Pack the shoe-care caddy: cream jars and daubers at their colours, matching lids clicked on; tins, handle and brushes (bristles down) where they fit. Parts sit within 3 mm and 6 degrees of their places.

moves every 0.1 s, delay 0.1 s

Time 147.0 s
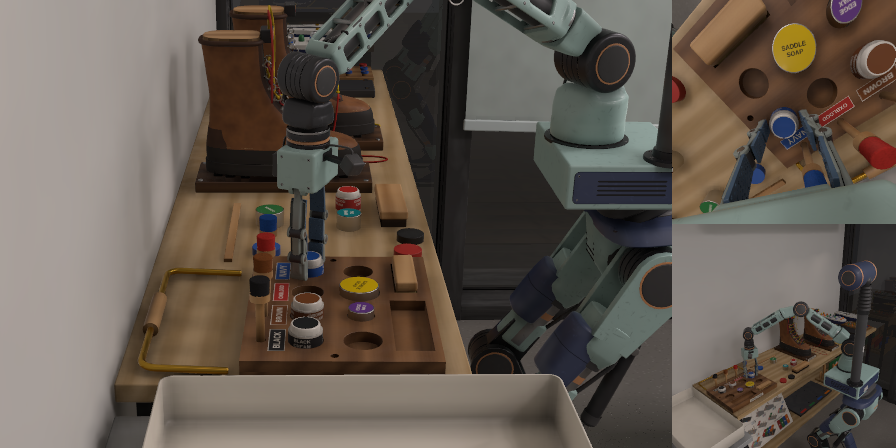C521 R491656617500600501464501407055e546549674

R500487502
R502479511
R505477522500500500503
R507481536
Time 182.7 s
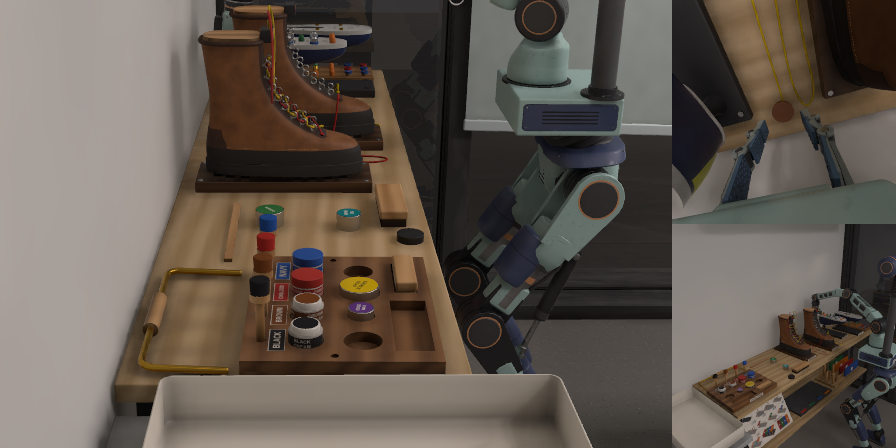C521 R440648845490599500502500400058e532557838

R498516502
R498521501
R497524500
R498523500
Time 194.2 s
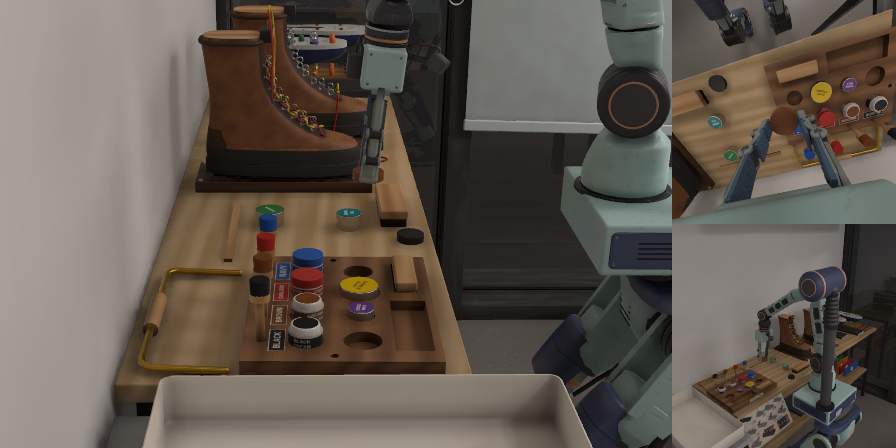C521 R514621626490599500501500400045e597509641

R495500489
R490500479
R485500470
R481500462
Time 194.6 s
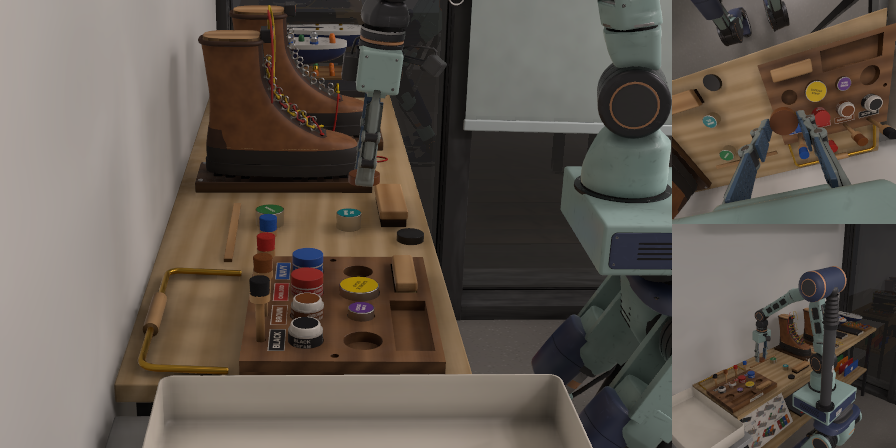C521 R512620620490599500501500400045e594509641

R480501457
R479502455
R479503457
R480509458
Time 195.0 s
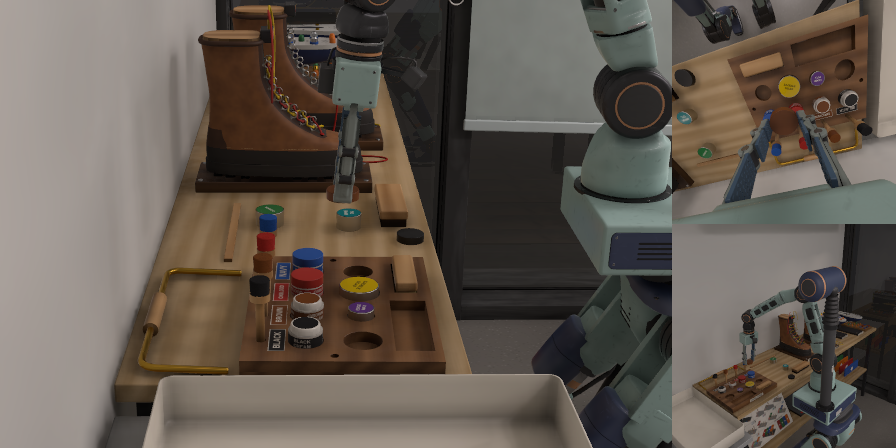C521 R503621603490600501501501400045e581513638

R482517461
R484527467499499501500
R487535474
R492538483
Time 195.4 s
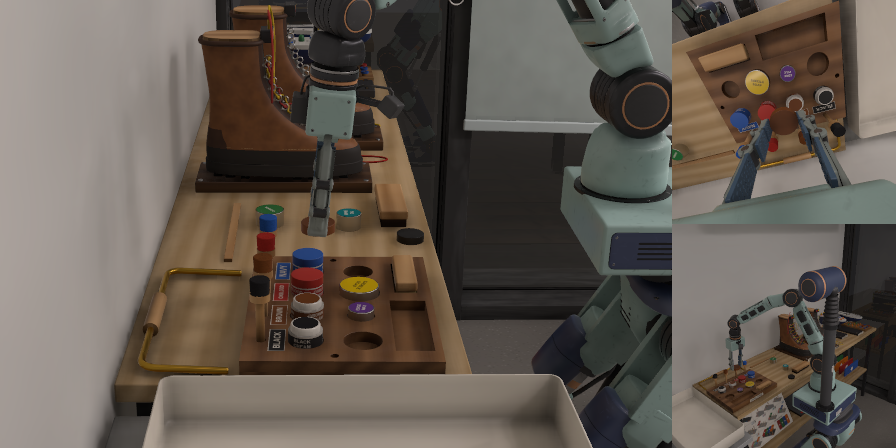C521 R495628585490600501502501400045e567521631

R496537490
R498529496
R499518499
R500511501
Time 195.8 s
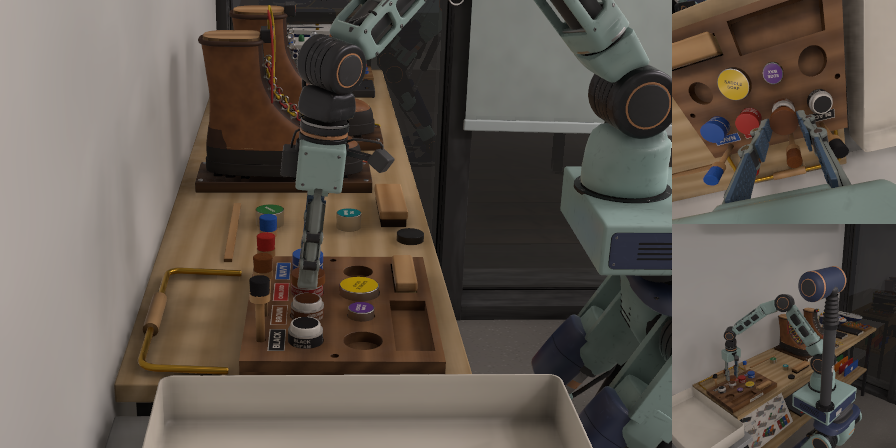C521 R493644580490599500502500400045e559528626

R501507501
hold
R500501500
hold
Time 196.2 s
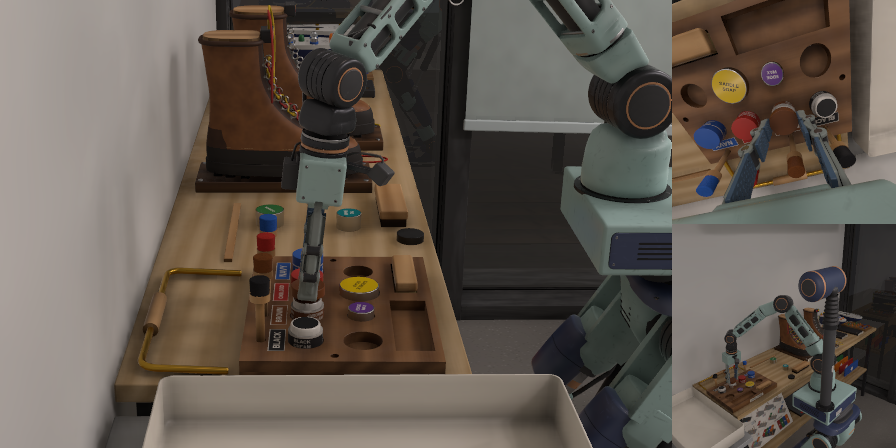C521 R493647580490599500502500400045e557529626

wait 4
R500499501
hold
hold
hold
R500504500
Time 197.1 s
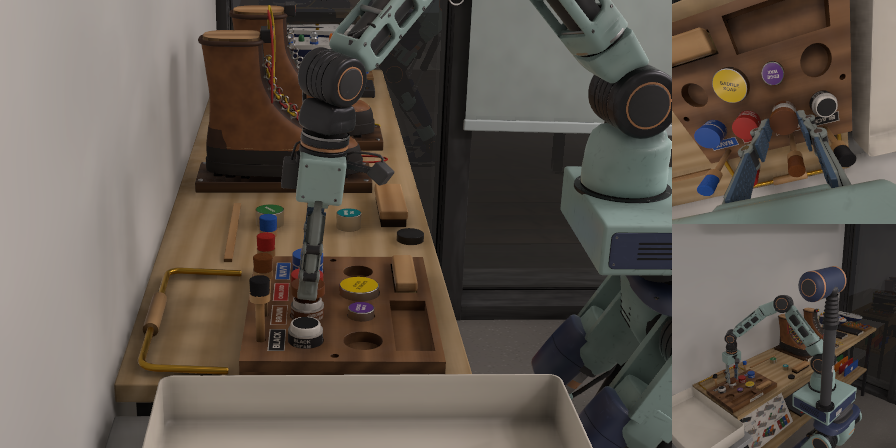C521 R493647580490599500502500400045e557529626

R500508499
R500510499
R500509500
R500510500
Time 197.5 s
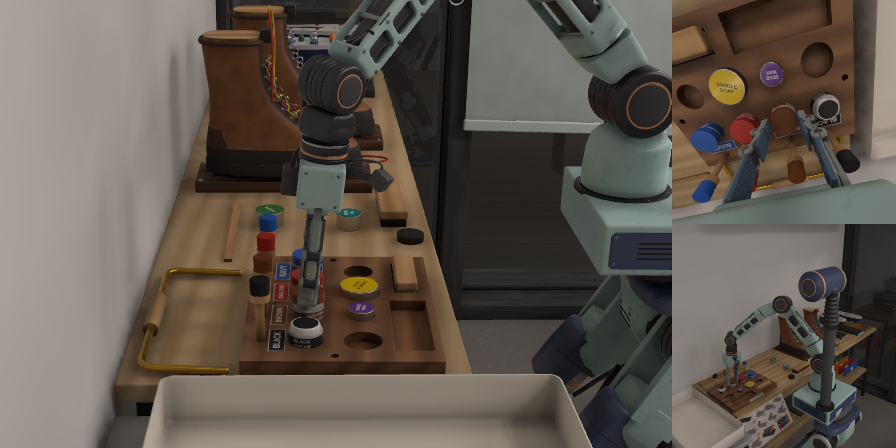C521 R493650580490599500502500400045e556530625

R500510500
R500513500
R500515500500500499500
R500515500
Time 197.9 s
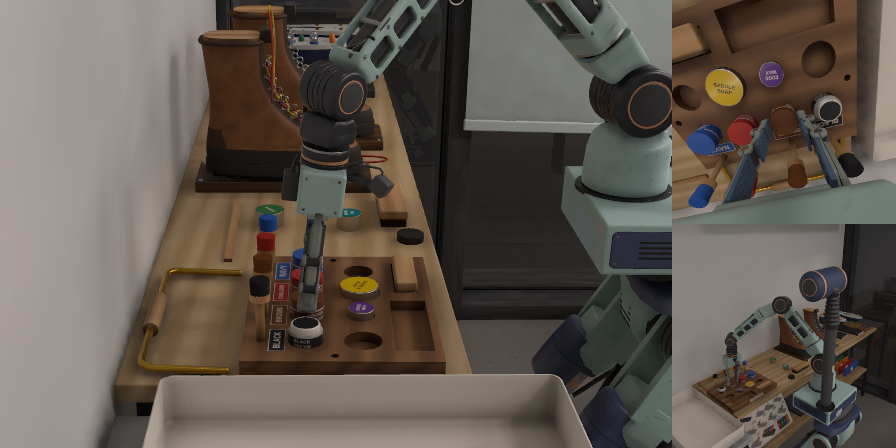C521 R493651580489599500502500400045e555530625

hold
R500512501
R500509501
R500506500
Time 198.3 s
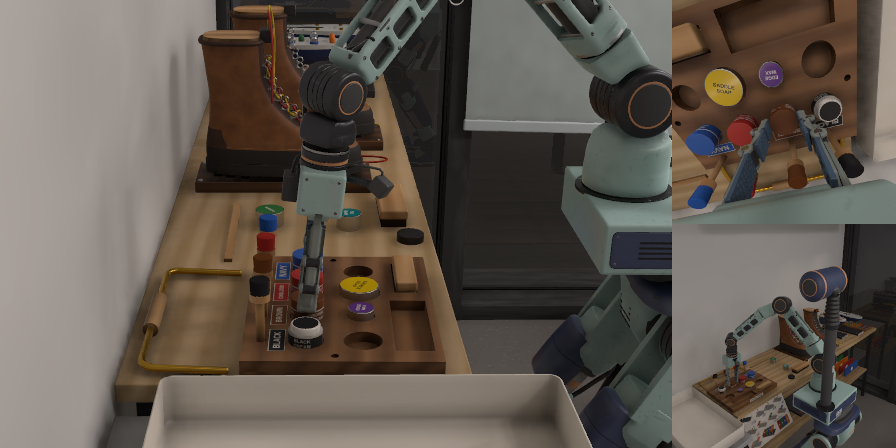C521 R493651580489599500502500400045e555531625

R500504500
hold
hold
R500502500500500499510
R500500500
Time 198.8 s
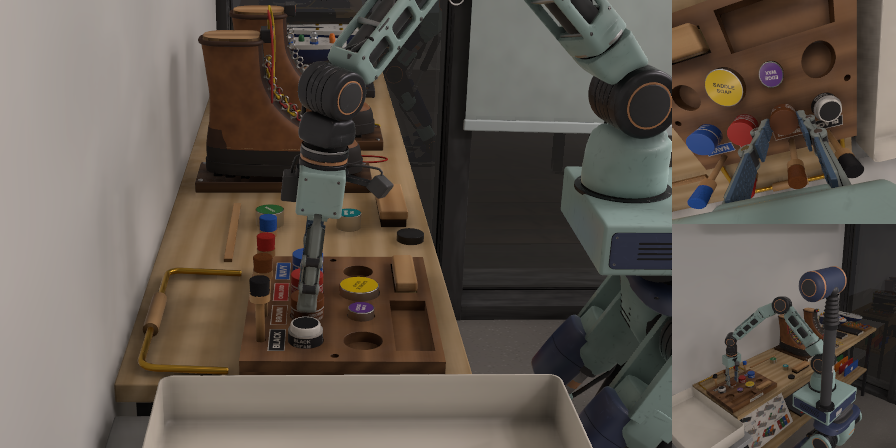C521 R493651580489599500502500400045e556530625

R500494500
R501487502
R505480510500501500500e511489511
R510477521500503499500e517483517
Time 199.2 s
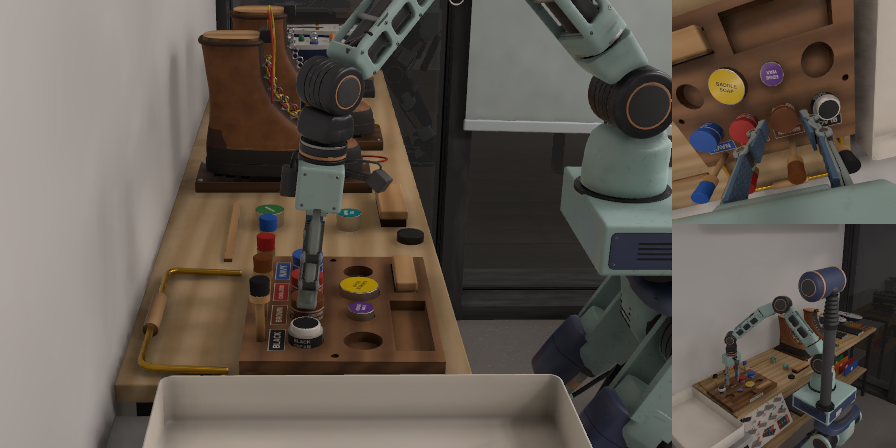C521 R493649580490600500502500400056e557529626

R516481535500505499500e522480520
R520489542500505499503
R522495546500506498500
R522497548500506497500
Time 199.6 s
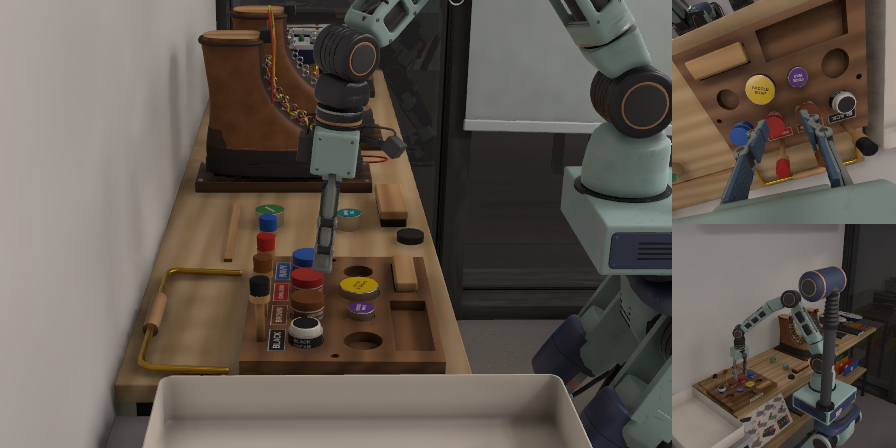C521 R499641594491600500496500400056e566521634

R522498546500506497500
R522499546500506498500
R522499546500506498500
R522500547500506498500
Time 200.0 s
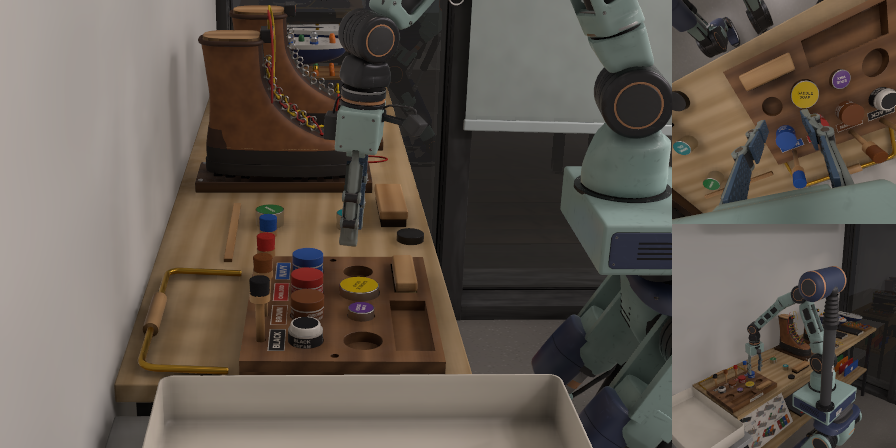C521 R509640615494600500487499401059e577515641

R522500547500506498500
R522501548501506498500
R522502547501506497500
R522503547500506497500
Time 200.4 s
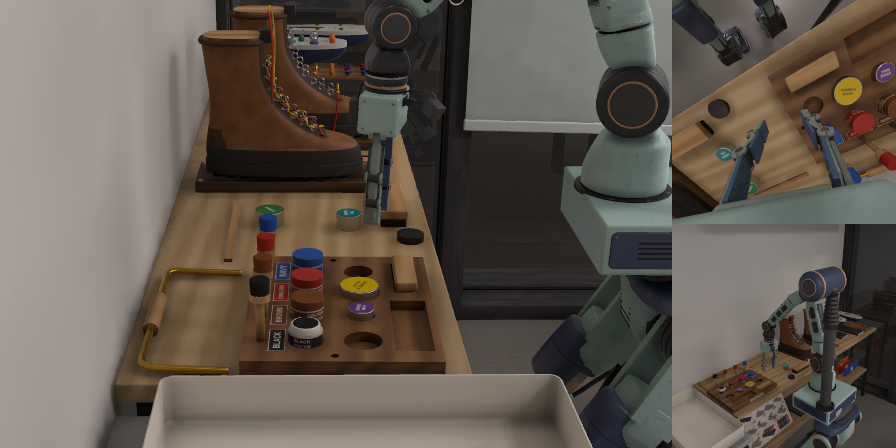C521 R519640636496600500477499403059e587511645

R522505547500506498500
R522507546500506498500
R520509541501506498500
R518513537501505498500
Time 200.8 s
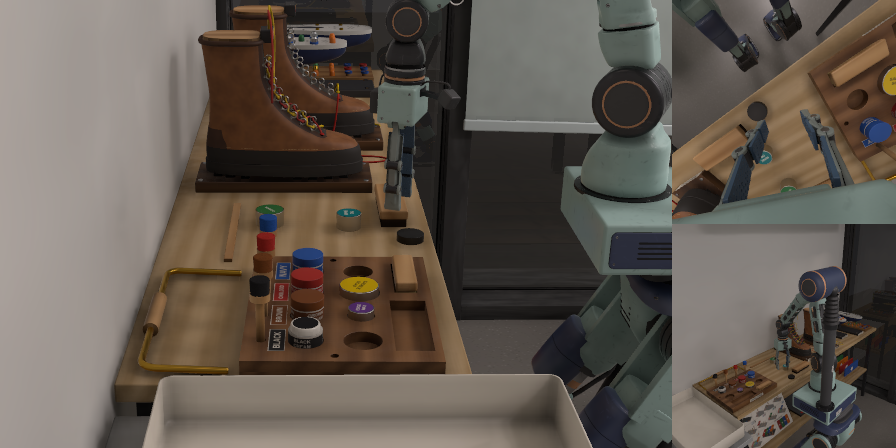C521 R529642656499600499469499405059e592510649

R512514525501503499500
R506513513
R502508504
R500502501
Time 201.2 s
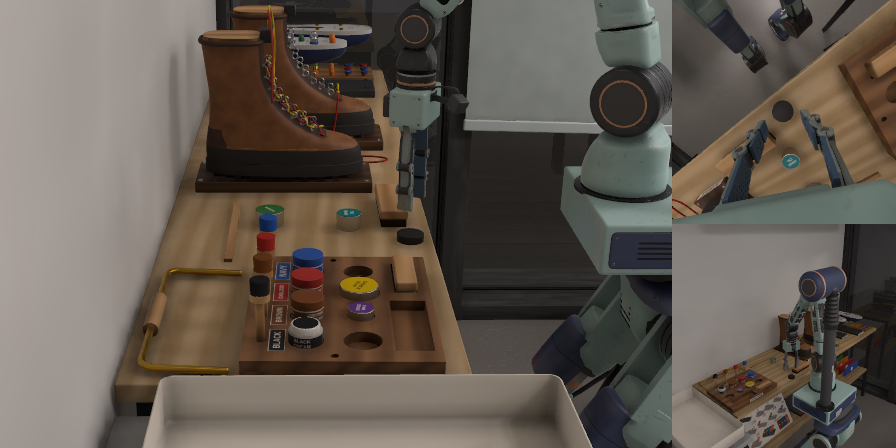C521 R534648668500600500464500407059e590511653

hold
hold
R500504500
R499509500500501500500
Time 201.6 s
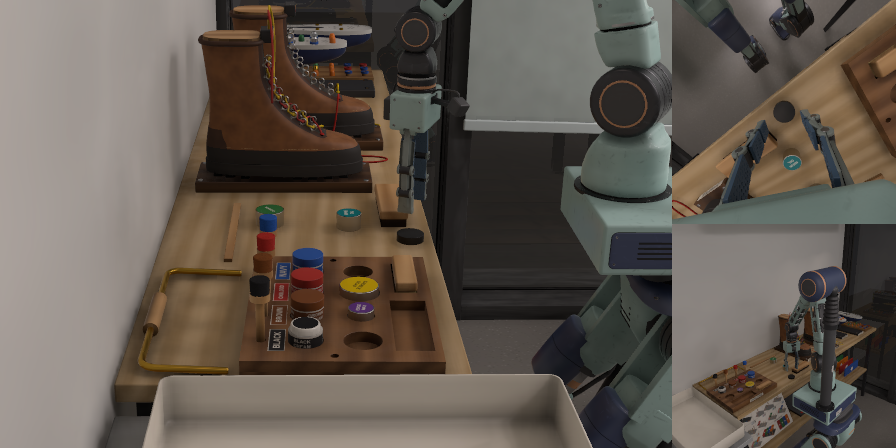C521 R534648668500600500464500407058e589511653

R499516500
R500522500
R500524500
R500523500
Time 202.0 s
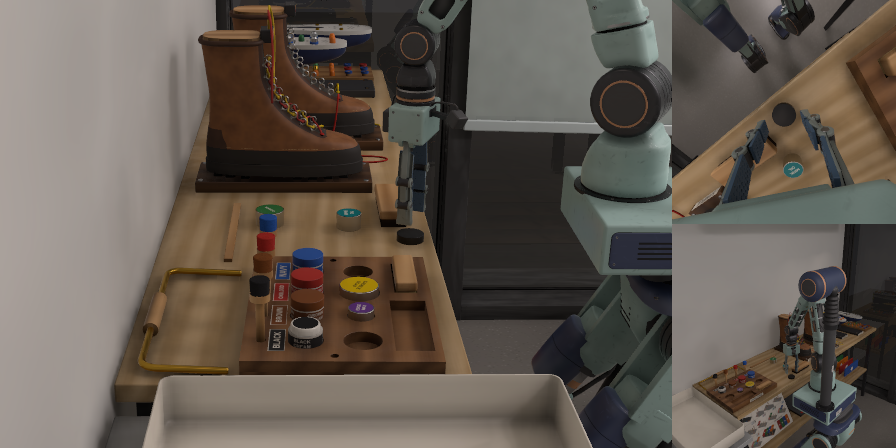C521 R534655668501600500463500407058e584514656

R500518500
R500511501
R500505500
hold
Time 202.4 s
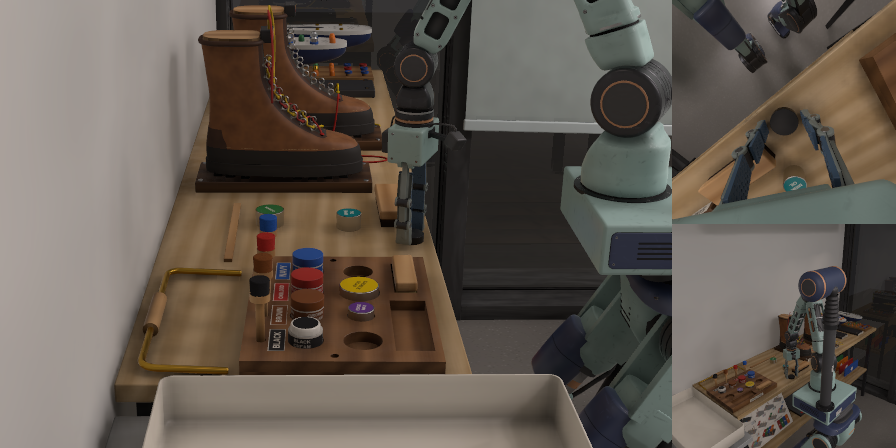C521 R534663668501600500463500407059e577517658

hold
R500500500500500500476
hold
hold
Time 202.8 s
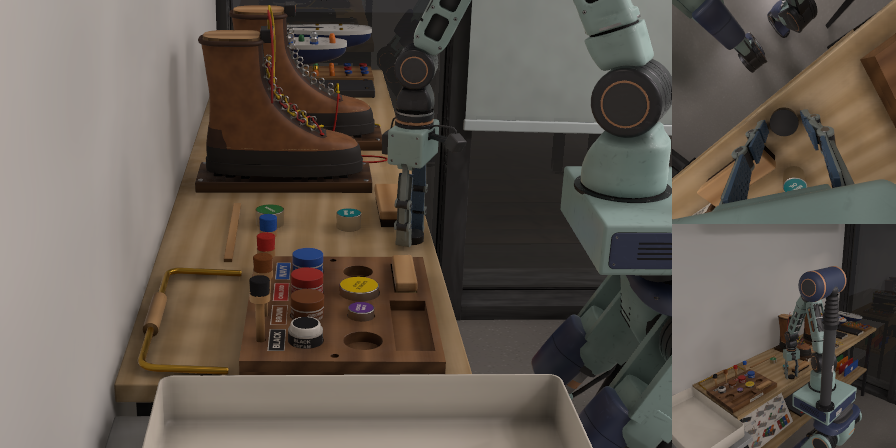C521 R534663668501600500463500407057e577517658

hold
hold
hold
hold
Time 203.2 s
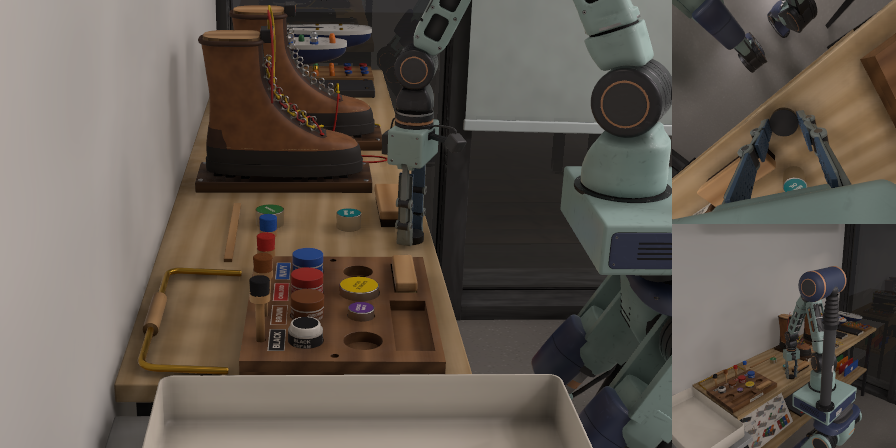C521 R534663668501600500463500407046e577517658

hold
R500494500
R500486499
R499474496
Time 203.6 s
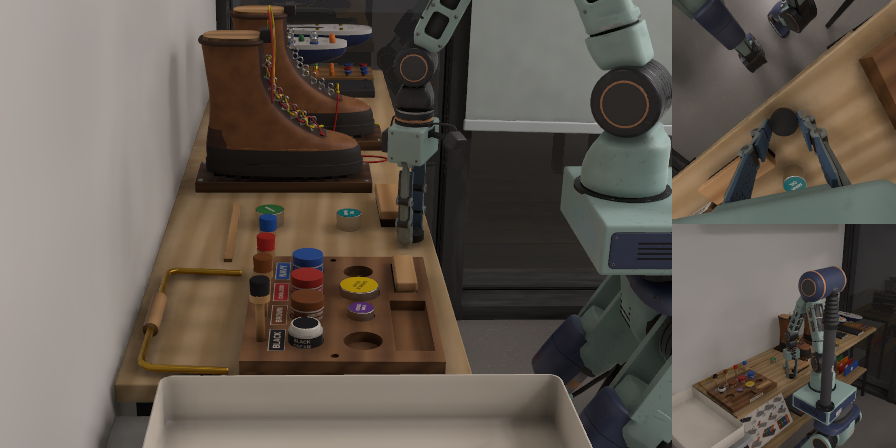C521 R534661668501600500463500407045e578517658

R496465491
R491465478500500500500
R486471465
R483478457
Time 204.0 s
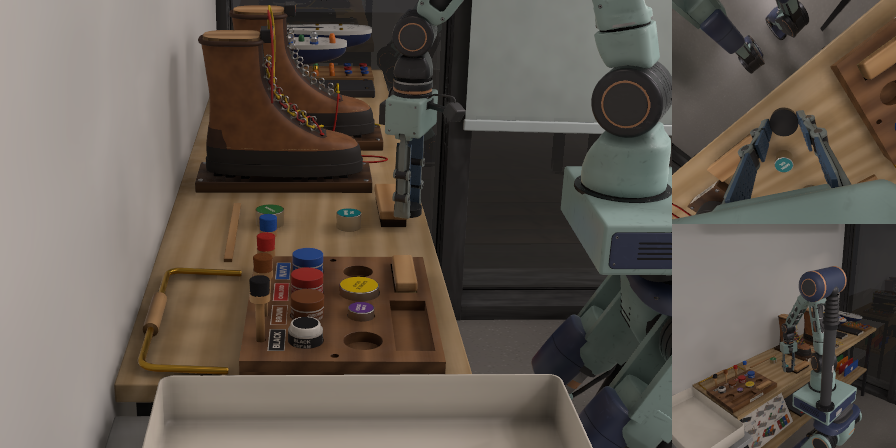C521 R531647661500600501463500407045e588512652

R483486455
R481490453
R481493453e489503495
R481495452
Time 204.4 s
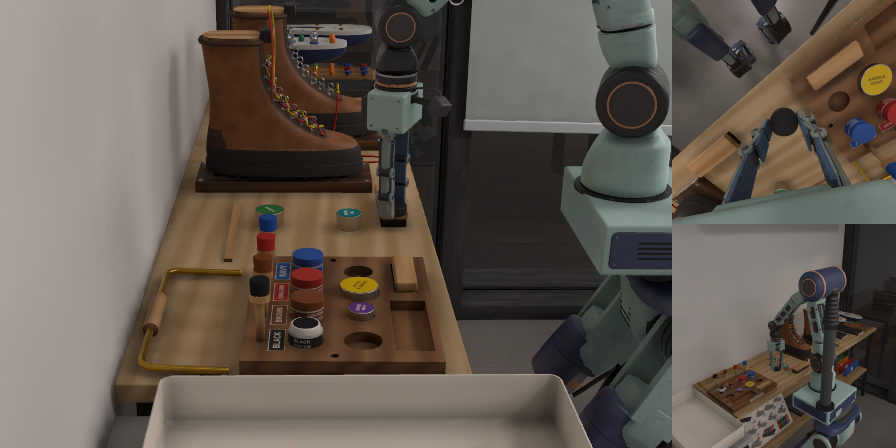C521 R523641641500600501463501407045e588511646

R481497452
R481498451
R481499453
R481500453
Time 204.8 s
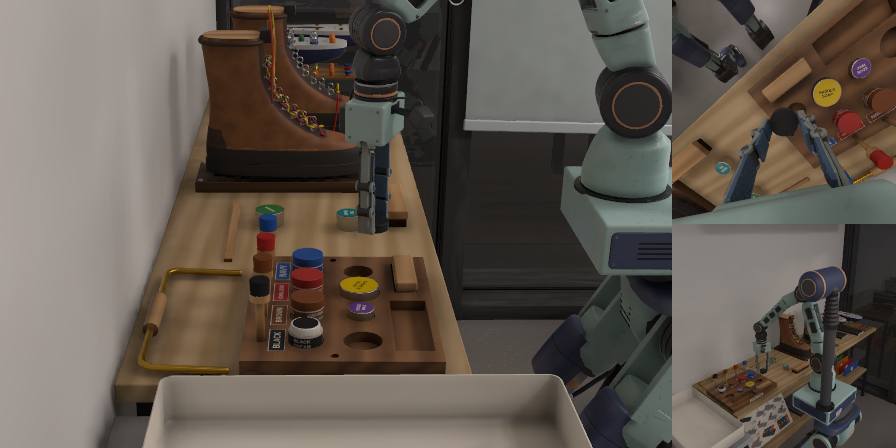C521 R515639620501600501463501407045e580514642

R481500451
R481500451
R481501452
R481502452
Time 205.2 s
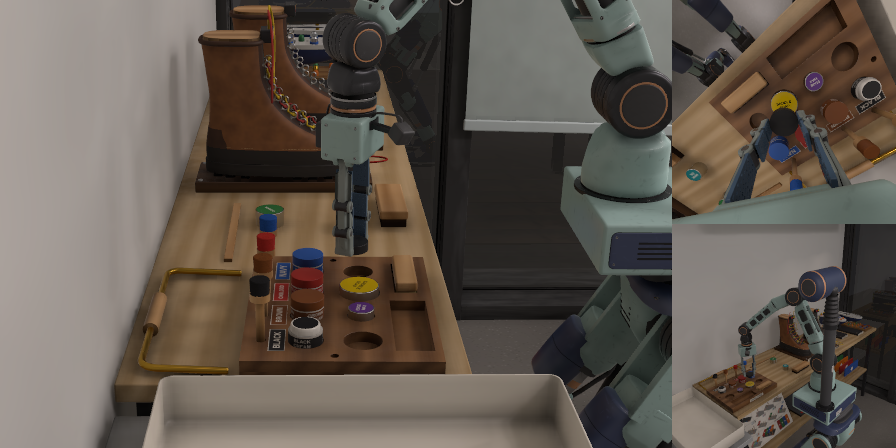C521 R507639599501600501463501407045e570519635

R481503451
R481503452
R482504454e478522479
R483506457
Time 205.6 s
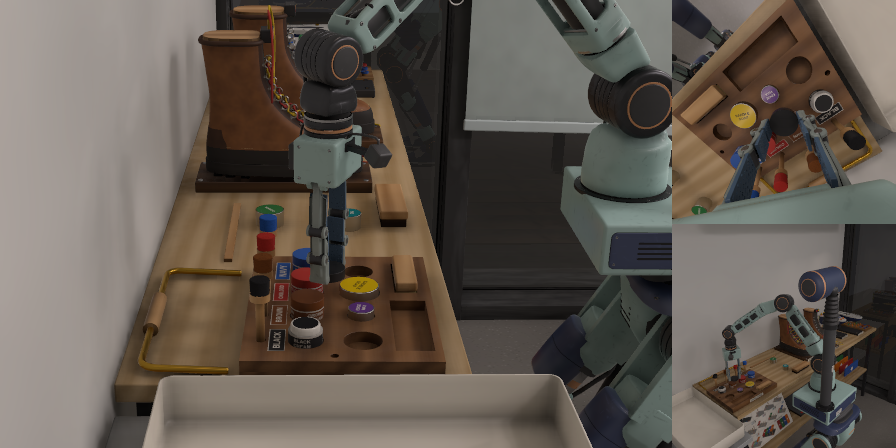C521 R498641577501600501463501407045e560527625

R484509461
R489510471
R494511484
R497509494
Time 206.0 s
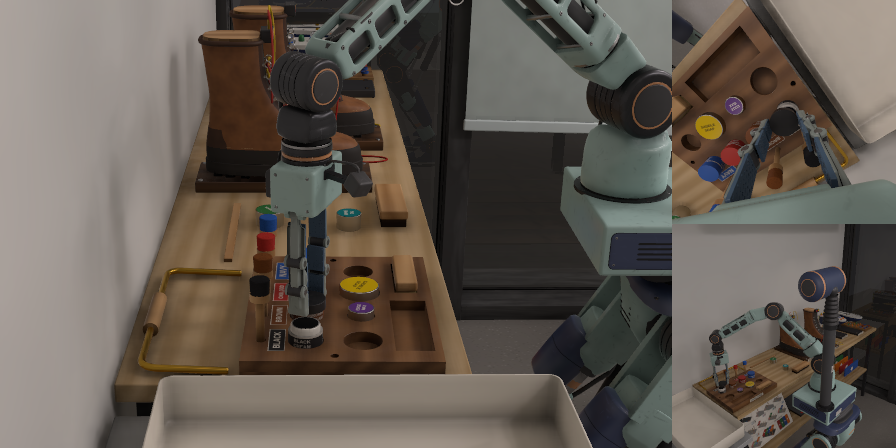C521 R493645562501600501463501407045e552537616

R499507498
hold
R500501501
hold
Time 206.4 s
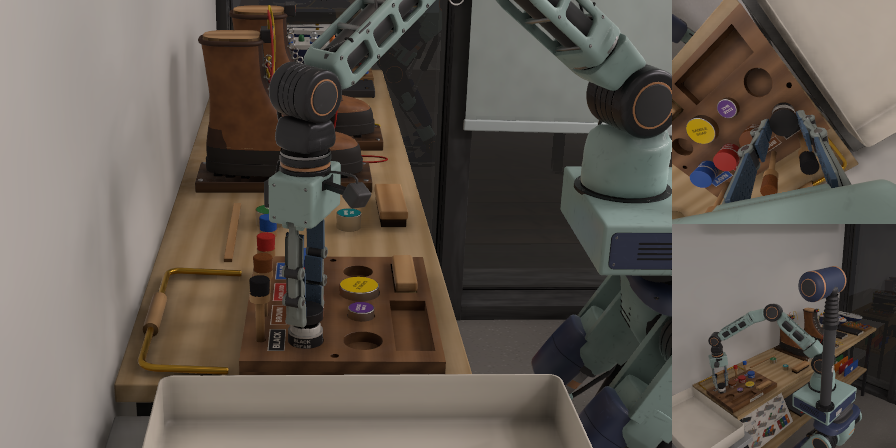C521 R492647561500600501463500407045e550539614

hold
R500503500
R500506500
R500508501
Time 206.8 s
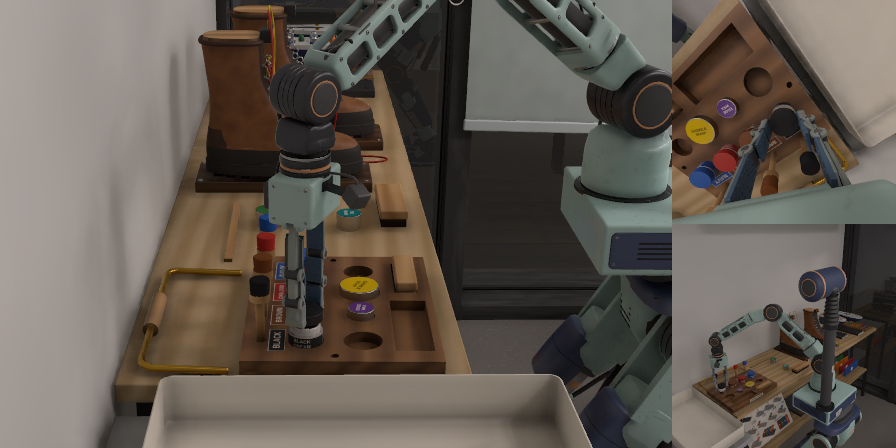C521 R492648561500600501463501407045e550539614

R500507501
R500508500
R500509500
R500508500
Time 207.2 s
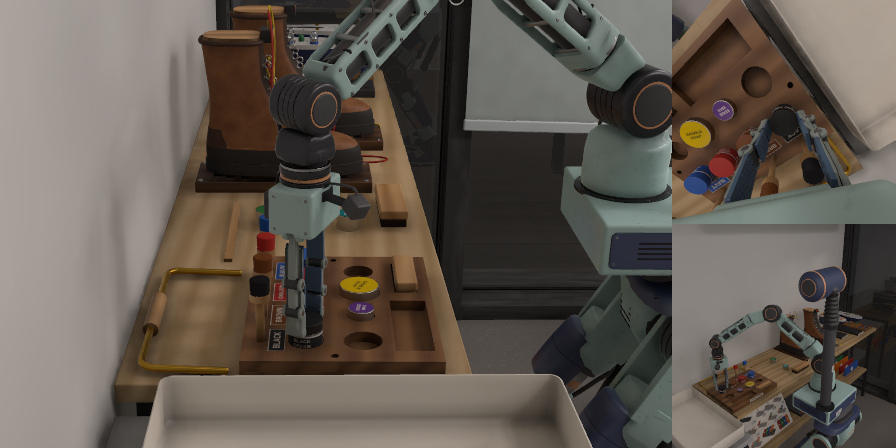C521 R492651561500600501463501407045e549540614

R500511500
R500513500
R500516500
hold
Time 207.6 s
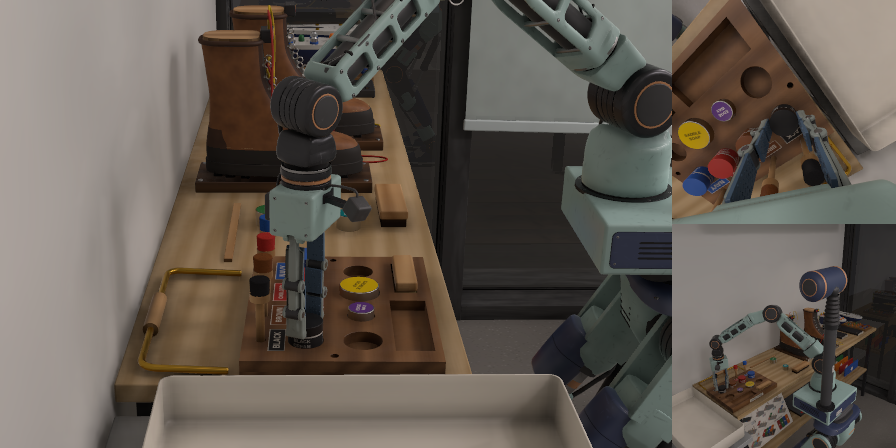C521 R492652561500600500463500407045e549541613

hold
R500512500
R500509500
R500507500
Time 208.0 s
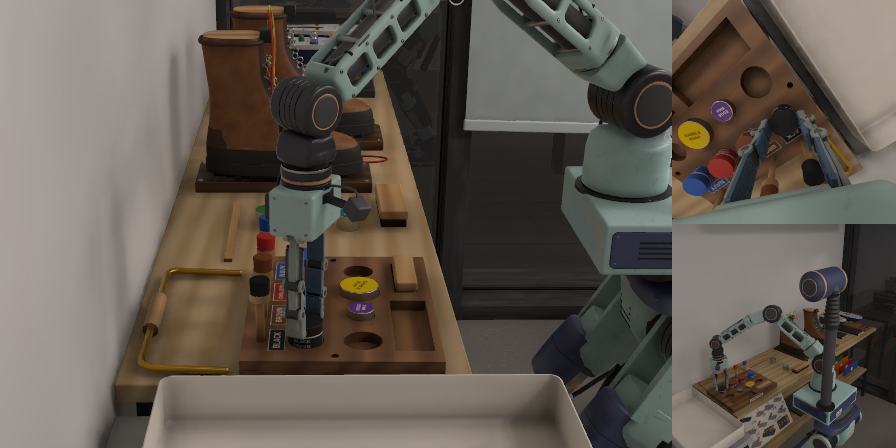C521 R492652561500600500463500407045e549541613

R500504500
hold
hold
R500502500500500500510
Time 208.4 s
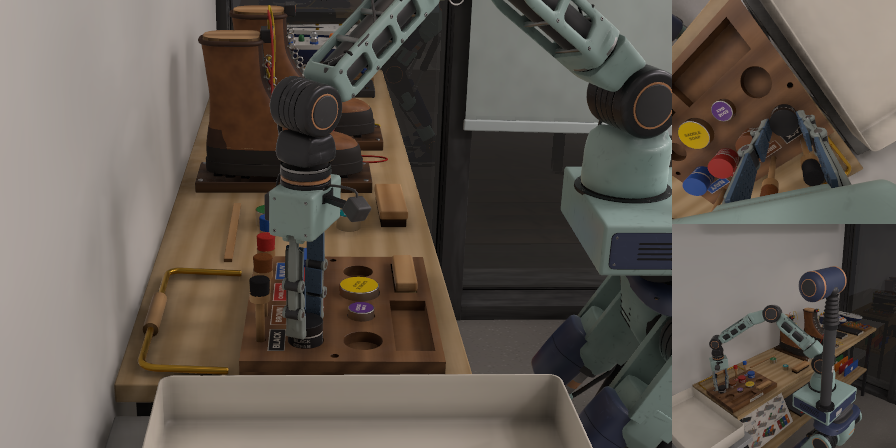C521 R492652561500600500463500407045e549541613

R500500500
R500493500
R500485502
R500480513
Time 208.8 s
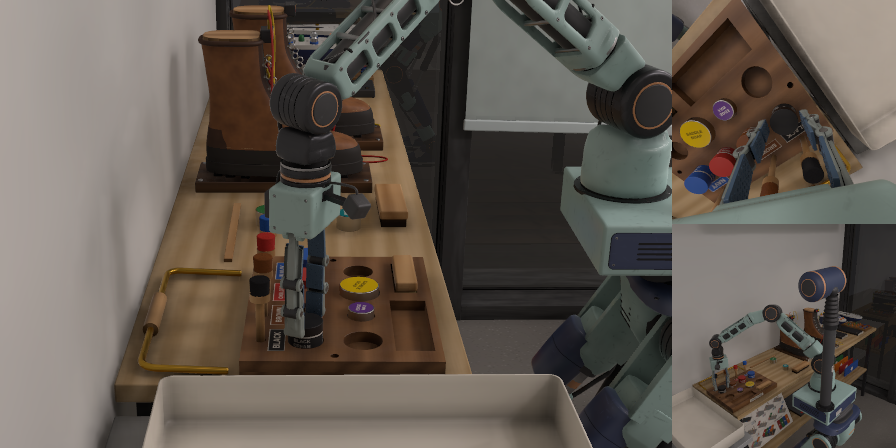C521 R492650561500600500463500407056e550540614

R499478527
R499483541
R499490550500500499507
R499495554e508486531
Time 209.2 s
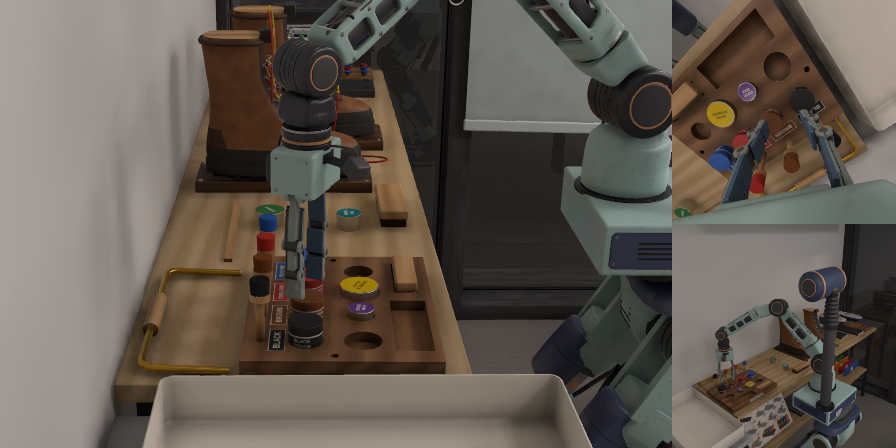C521 R492642575500600500463500407056e554533621

R500497553e508488529
R500498555e509488527
R499498553
R499499553
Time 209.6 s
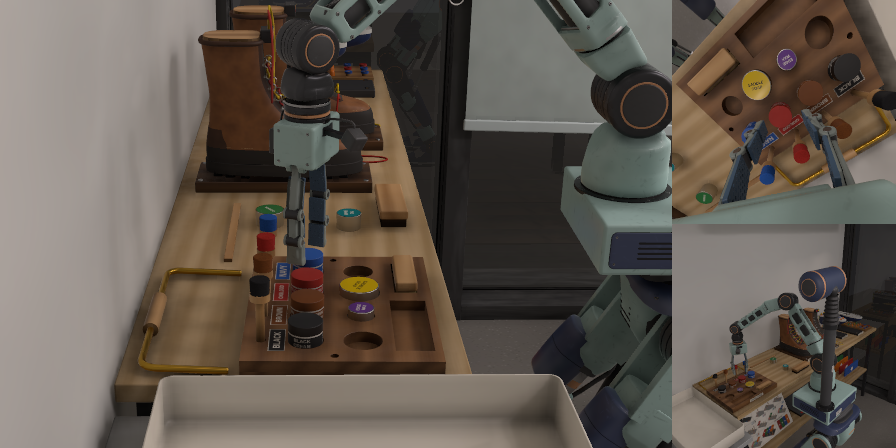C521 R492640599500600500463500407063e558527634

R499500553
R499499554
R499500555
R499500555
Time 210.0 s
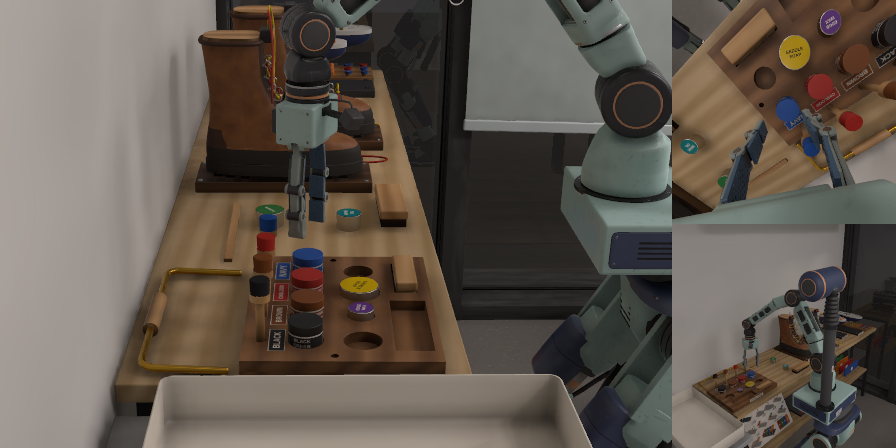C521 R491640623500600500463500407063e562524644

R499500554
R498500553
R497500553
R496500555e501505523
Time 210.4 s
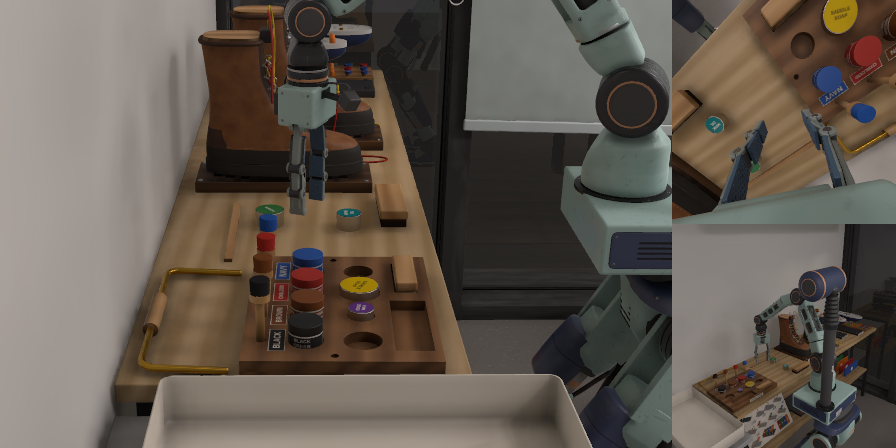C521 R490640647500600500463500407063e564523652

R495501555e499507524
R494500553
R491500552
R484500549
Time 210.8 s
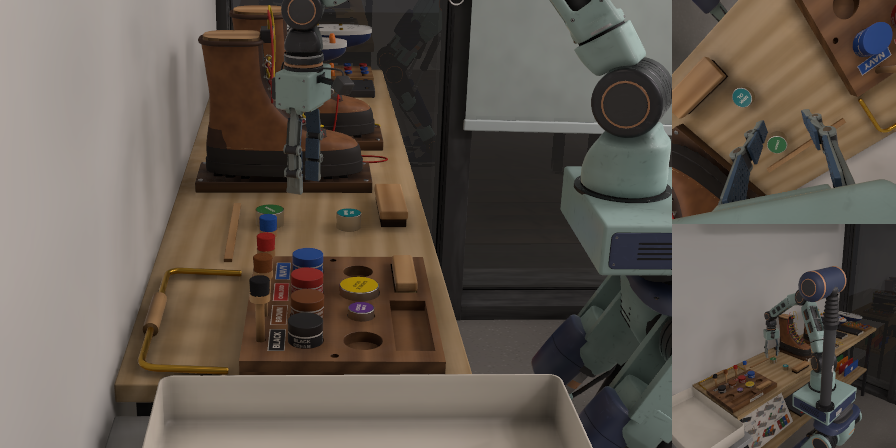C521 R488640671501600500463500407063e564526662

R477502542
R469510525
R467518508
R478519499
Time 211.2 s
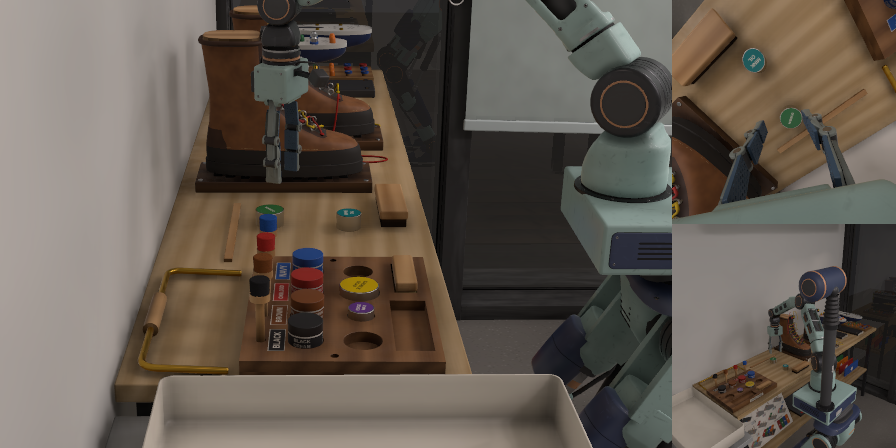C521 R477643686501600499463500407063e556535670

R491516498
R498509499
R500503499
hold
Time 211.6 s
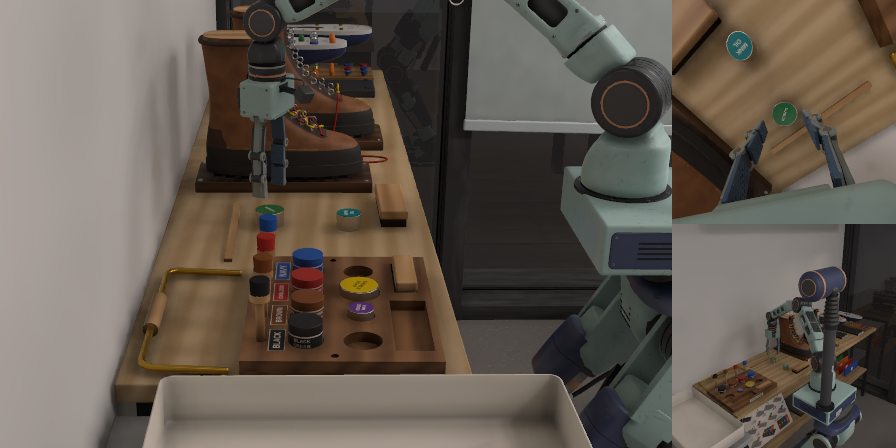C521 R473649685501600500463500407063e550541671

hold
R500505500
R500511499
R500518499
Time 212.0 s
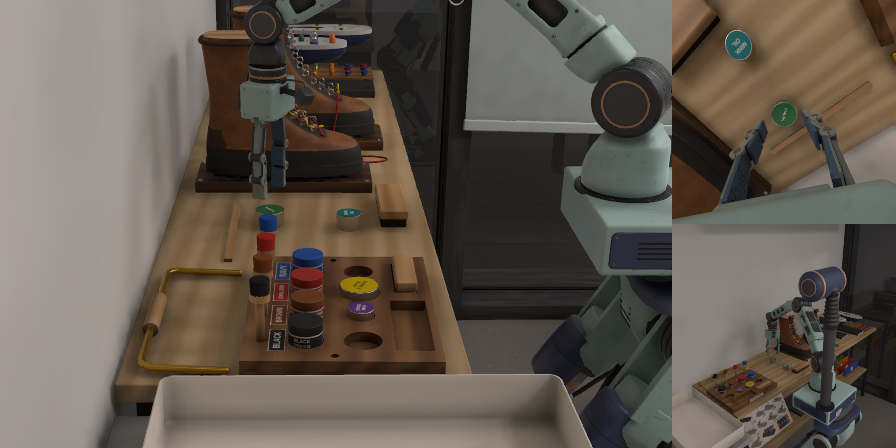C521 R473650685500600500463500407063e550541671

R500521500
R500520500
R500514500
R500506500
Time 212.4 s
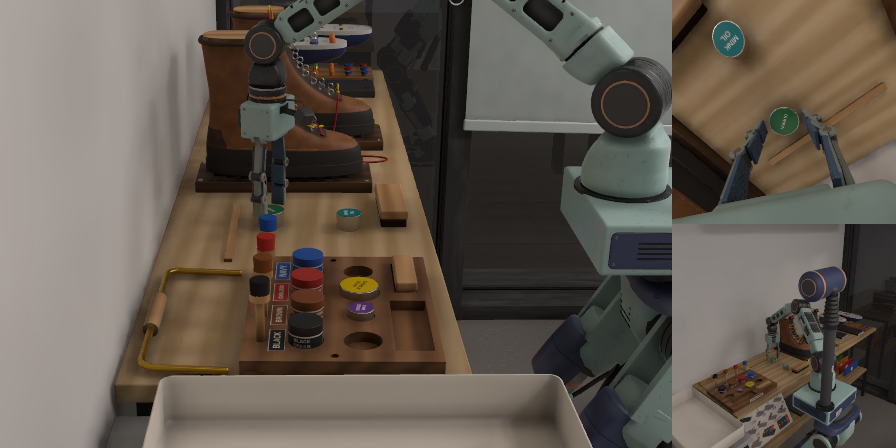C521 R473658685501600500463500407063e548544671

hold
hold
R500500500500500500479
hold
hold
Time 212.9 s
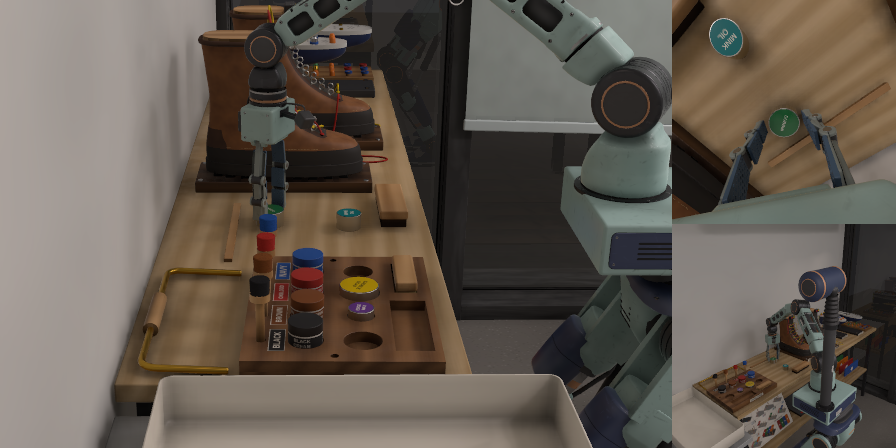C521 R473659685501600500463500407062e547545671

hold
hold
hold
hold
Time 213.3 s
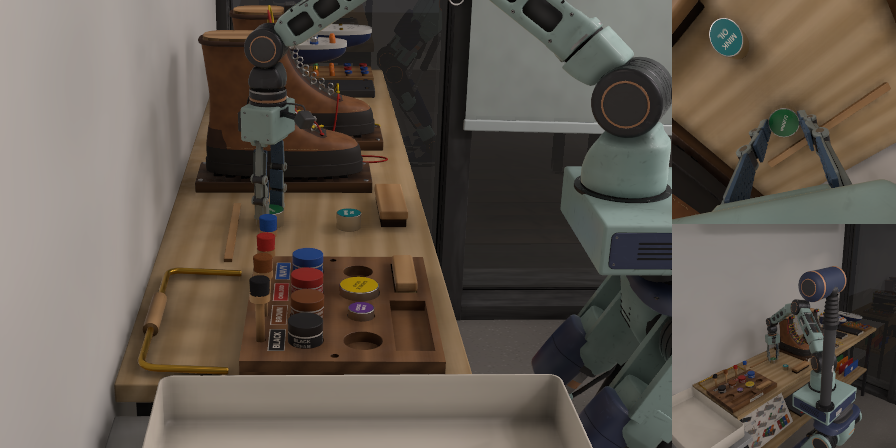C521 R473659685501600500463500407049e547545671

hold
R500494500
R500486499
R502475493
R504467485e513481493
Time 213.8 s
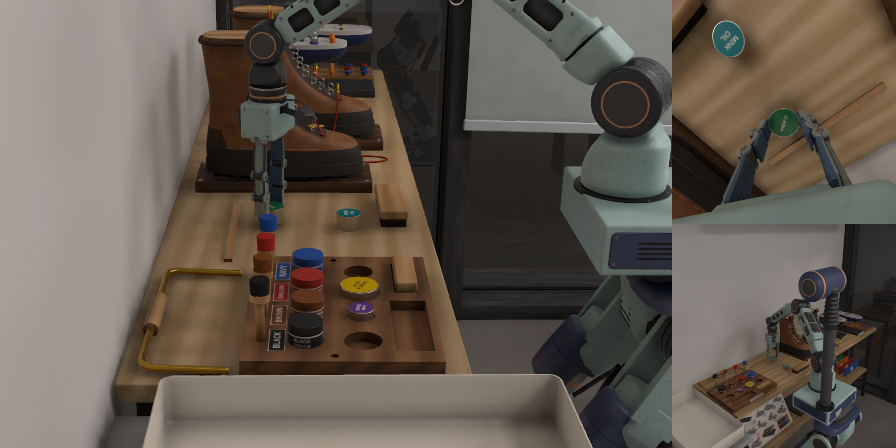C521 R473656685501600500463500407049e548544671

R509470471
R513477460
R515485453
R515489452
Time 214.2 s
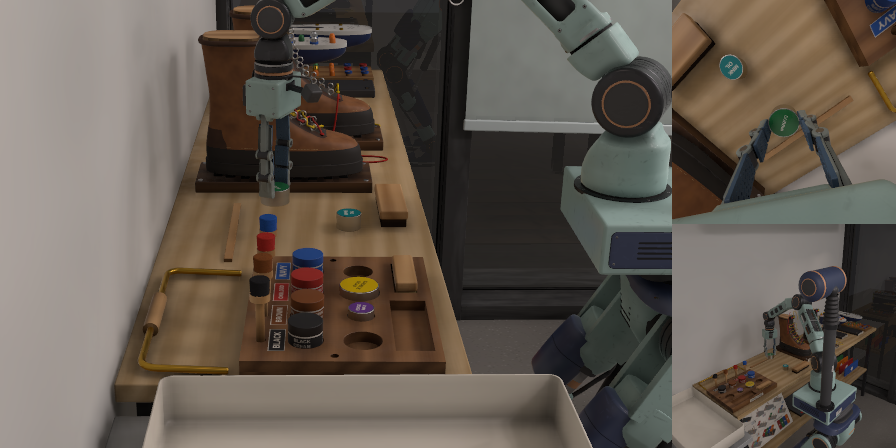C521 R476644673500600500463500407049e554534665

R515492450
R515494451
R515496450
R515497451
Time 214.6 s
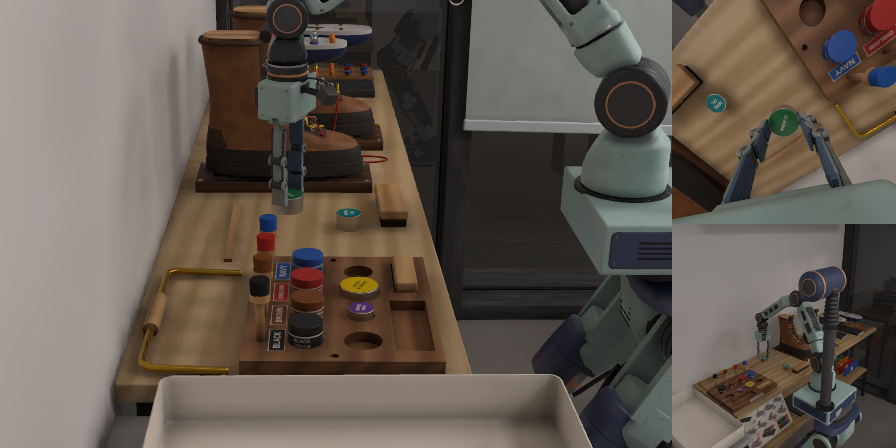C521 R483640651500600501463501407049e559527655

R515498451
R516499450e506495484
R516499450e505496485
R515499451
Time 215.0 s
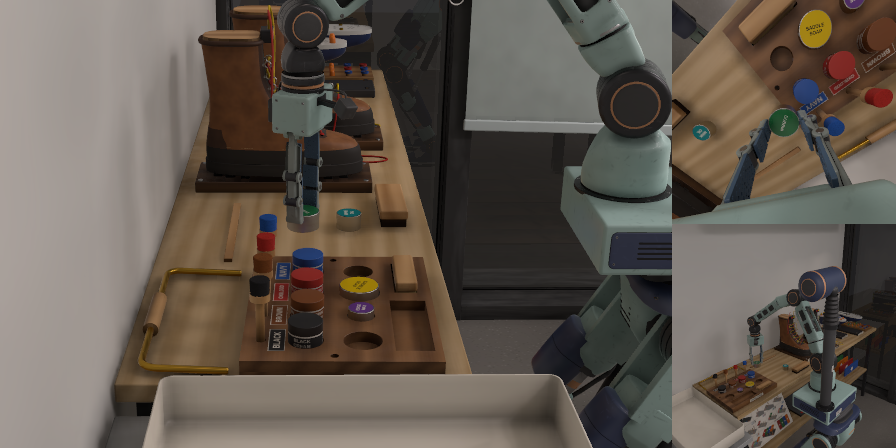C521 R490639629500600501463501407049e563523647

R515500451
R515501451
R515501451
R515502451
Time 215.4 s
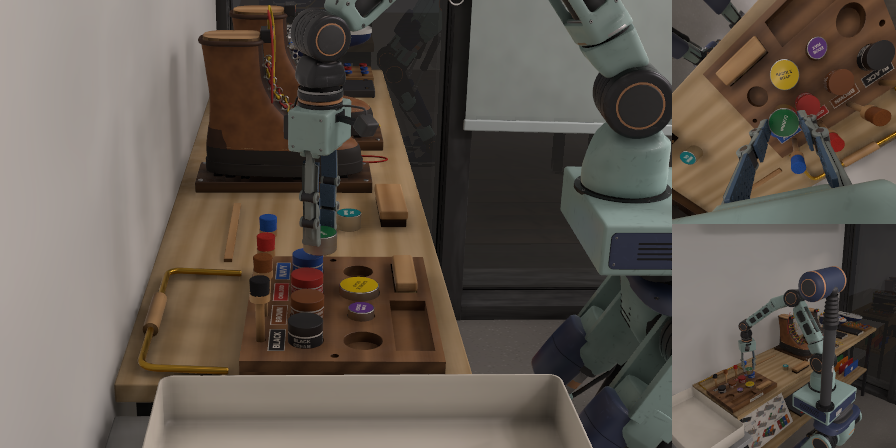C521 R497640608500600501463501407049e564522638

R515503452
R515503450
R515504450
R515506451
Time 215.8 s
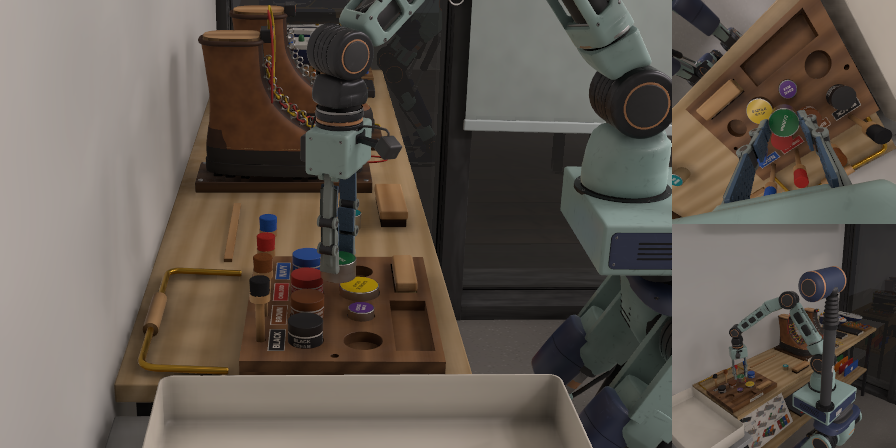C521 R504641586500600501463501407049e563524629

R514509455
R513512460
R509513472
R504513484
